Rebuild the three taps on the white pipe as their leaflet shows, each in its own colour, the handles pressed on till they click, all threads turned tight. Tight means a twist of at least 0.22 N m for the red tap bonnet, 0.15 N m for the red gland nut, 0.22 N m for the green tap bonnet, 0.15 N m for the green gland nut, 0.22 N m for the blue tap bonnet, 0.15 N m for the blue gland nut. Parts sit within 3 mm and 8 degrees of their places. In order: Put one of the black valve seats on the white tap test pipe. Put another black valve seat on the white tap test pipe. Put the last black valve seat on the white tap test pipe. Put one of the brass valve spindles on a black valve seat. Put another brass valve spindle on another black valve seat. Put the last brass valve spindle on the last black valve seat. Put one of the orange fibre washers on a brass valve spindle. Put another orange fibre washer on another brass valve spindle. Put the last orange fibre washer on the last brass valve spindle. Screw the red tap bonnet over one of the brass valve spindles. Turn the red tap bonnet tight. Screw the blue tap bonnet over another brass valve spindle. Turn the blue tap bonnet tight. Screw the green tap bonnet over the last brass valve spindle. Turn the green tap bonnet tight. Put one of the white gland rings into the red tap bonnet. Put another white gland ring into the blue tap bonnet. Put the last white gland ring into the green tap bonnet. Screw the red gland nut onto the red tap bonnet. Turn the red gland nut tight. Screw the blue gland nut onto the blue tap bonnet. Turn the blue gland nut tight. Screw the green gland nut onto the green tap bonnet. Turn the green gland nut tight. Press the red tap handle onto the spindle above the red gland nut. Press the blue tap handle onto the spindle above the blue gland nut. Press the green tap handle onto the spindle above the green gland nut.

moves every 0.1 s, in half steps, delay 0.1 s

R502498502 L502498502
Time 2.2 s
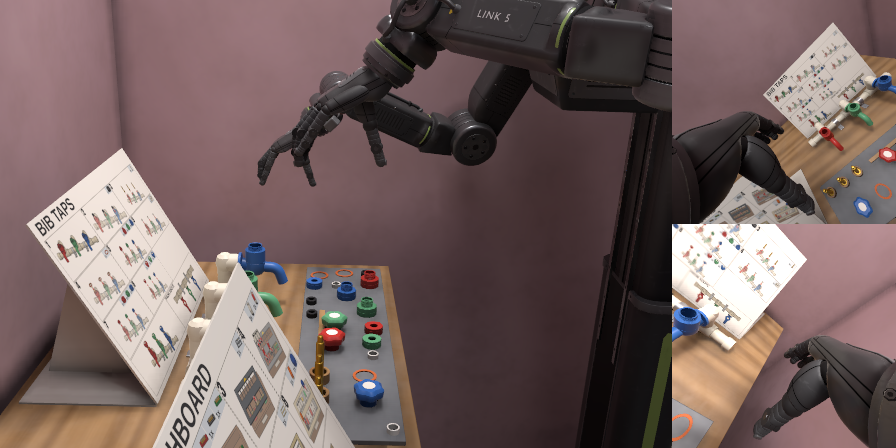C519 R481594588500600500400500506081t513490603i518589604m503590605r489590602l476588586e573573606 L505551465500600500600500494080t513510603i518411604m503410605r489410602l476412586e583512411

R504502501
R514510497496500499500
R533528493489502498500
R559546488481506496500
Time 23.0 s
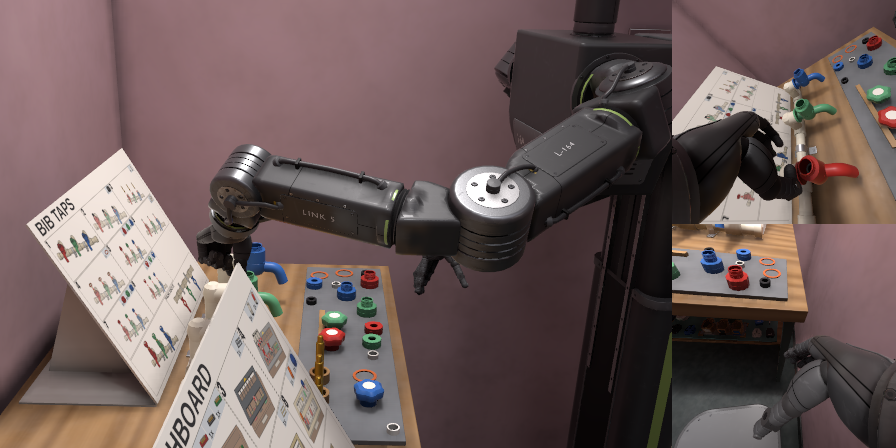C519 R560646582508584447412531536081t513490603i518589604m503590605r489590602l476588586e651587598 L469601481500600500543500410016t514481591i514440592m505463562r491466556l482467550e547561439

L553524589500534500500
L565528611500540500500
L571528620500544500500
L574528626500546500500e484514532
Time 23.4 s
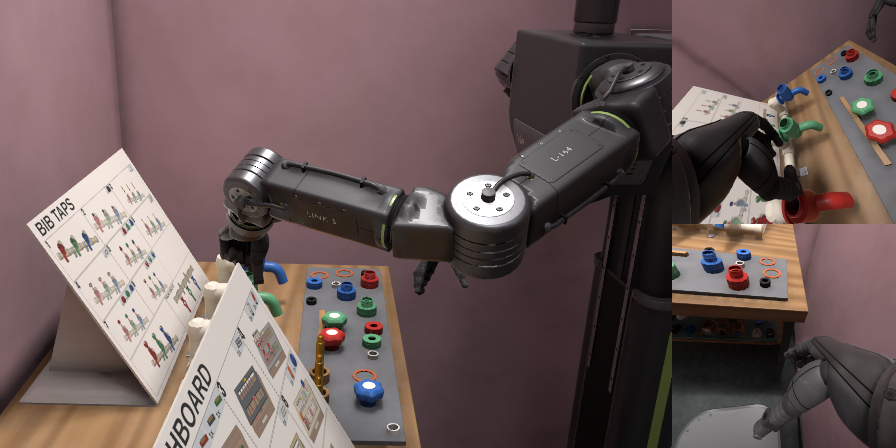C519 R560646582508584447412531536081t513490603i518589604m503590605r489590602l476588586e651587598 L475605494500600500528500404017t514481591i514439592m505463562r491466556l482467550e547565441

L574528628502548500500e479504537
L574526628502548500500e474504544
L576526626502546498500
L576528626500546498500
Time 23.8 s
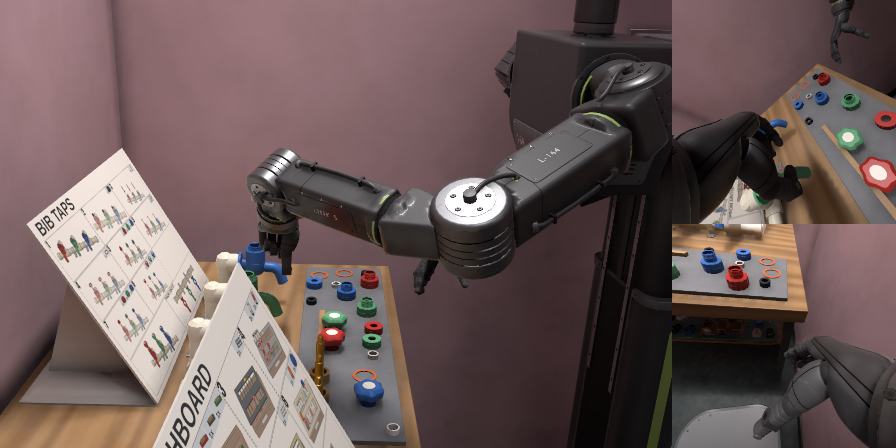C519 R560646582508584447412531536081t513490603i518589604m503590605r489590602l476588586e651587598 L487610514499600500502500400017t514481591i514439592m505463562r491466556l482467550e544567447

L574528628500546500500e472512573
L574528628500548500500e471502579
L574528626502548500500e470498585
L574530624502548500500e472494593
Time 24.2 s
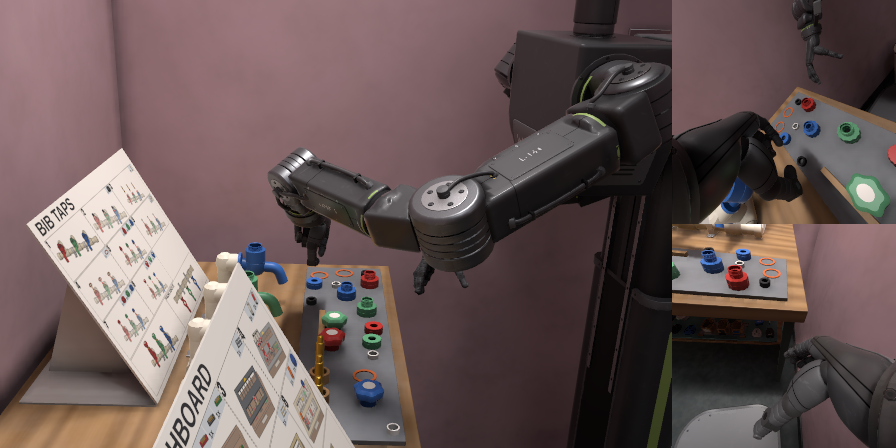C519 R560646582508584447412531536081t513490603i518589604m503590605r489590602l476588586e651587598 L499615535500600499476499403017t514481591i514439592m505463562r491466556l482467550e539569458

L574534624502546500500e478500602
L573538622500546500500e486506613
L571540618500544500500e495512617
L564542606500540500500e498504615
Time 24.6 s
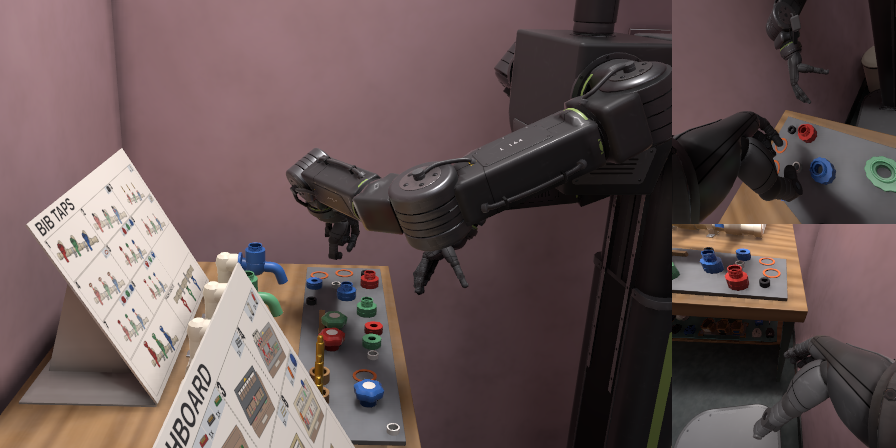C519 R560646582508584447412531536081t513490603i518589604m503590605r489590602l476588586e651587598 L509619553500600500454500411017t514481591i514439592m505463562r491466556l482467550e535569475

L554540589500534502500e504500601
L540534566500526502500e507500578
L527526544502520502500
L517516523
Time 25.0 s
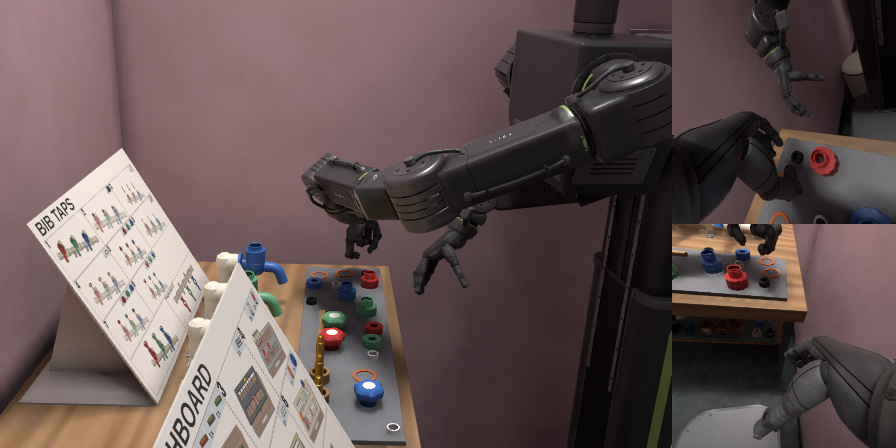C519 R560647582508584447412531536081t513490603i518589604m503590605r489590602l476588586e651587598 L519627571500600499434500425017t514481591i514439592m505463562r491466556l482467550e536569492

hold
hold
hold
hold
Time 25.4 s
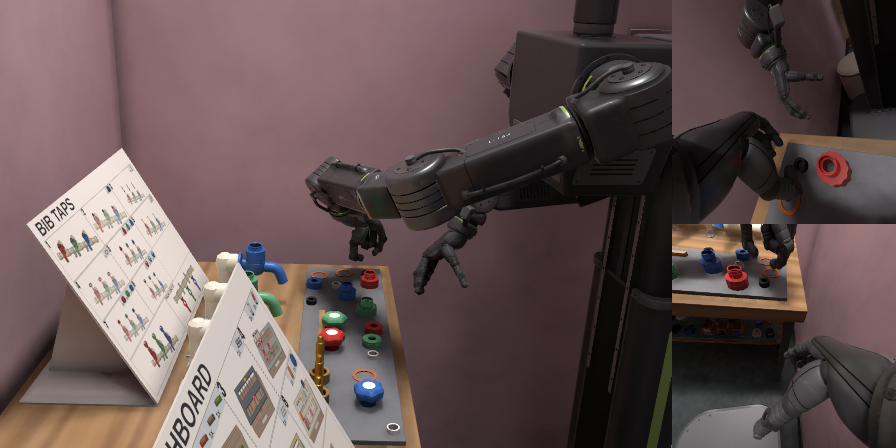C519 R560647582508584447412531536081t513490603i518589604m503590605r489590602l476588586e651587598 L521629574500600500430500429017t514481591i514439592m505463562r491466556l482467550e536570496

L502510500
L502524500
L502536500
L502540498
L502538498
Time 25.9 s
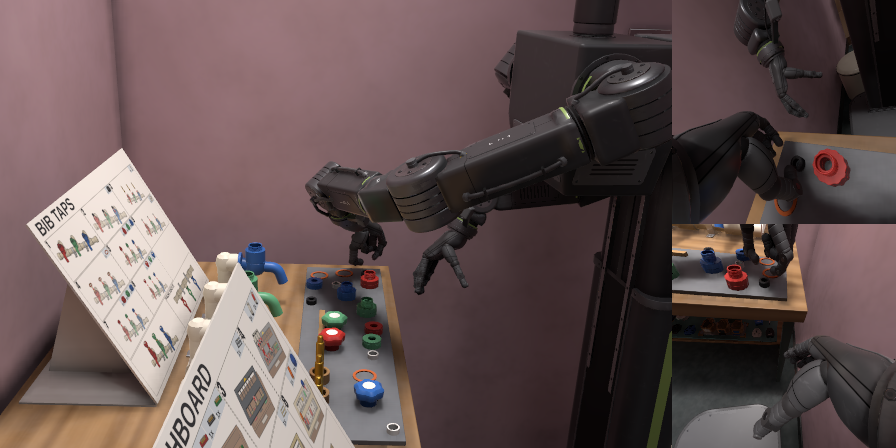C519 R560647582508584447412531536081t513490603i518589604m503590605r489590602l476588586e651587598 L521632575500600500430500429017t514481591i514439592m505463562r491466556l482467550e537572497

L502528498
L502516500
L502508500
hold
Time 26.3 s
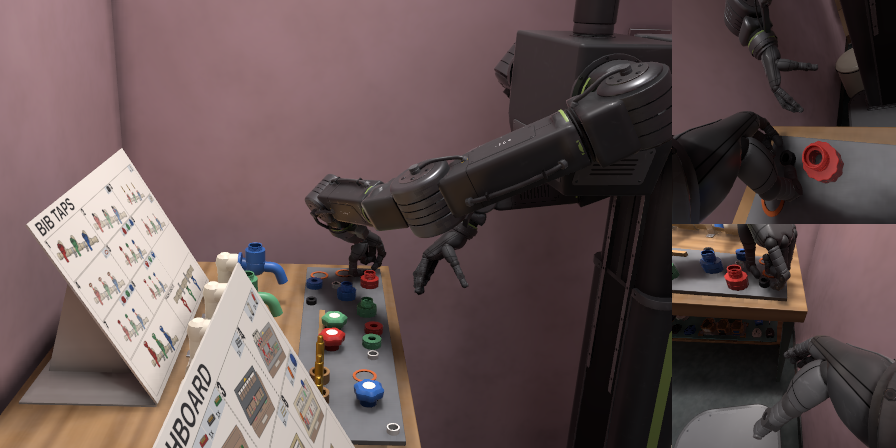C519 R560647582508584447412531536081t513490603i518589604m503590605r489590602l476588586e651587598 L521638574500600500430500428017t514481591i514439592m505463562r491466556l482467550e539574499

Lt500497500i500503500
Lt500495500i500505500
L502498498
Li500505500
